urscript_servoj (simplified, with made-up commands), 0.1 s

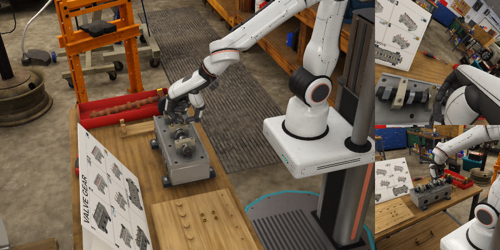R joints -6 -15 133 -45 40 46, 514 -7 152, 0 0 -100, 90 -44 0, 0, tips 25 54 155, 26 79 157, 9 62 106, -14 57 94, -30 55 85. Torso joints 472. Base. Camera 758 1172 958, -17 -81 -56, -97 24 -5
servoj([-0.0990, -0.2583, 2.3251, -0.7806, 0.6906, 0.8010])
rq_move(255)
set_thumb([0.025, 0.054, 0.155])
set_index([0.026, 0.079, 0.157])
set_middle([0.009, 0.062, 0.106])
set_ring([-0.014, 0.057, 0.094])
set_little([-0.030, 0.055, 0.085])
set_torso([0.472])
set_base([0.000, 0.000, 0.0000])

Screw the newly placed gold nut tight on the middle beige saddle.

servoj([-0.1693, -0.2190, 2.2916, -0.9403, 0.8551, 1.0591])
set_thumb([0.025, 0.055, 0.153])
set_index([0.026, 0.076, 0.155])
set_middle([0.009, 0.062, 0.105])
set_ring([-0.014, 0.057, 0.093])
set_little([-0.030, 0.056, 0.084])
set_base([0.000, 0.000, 0.0005])
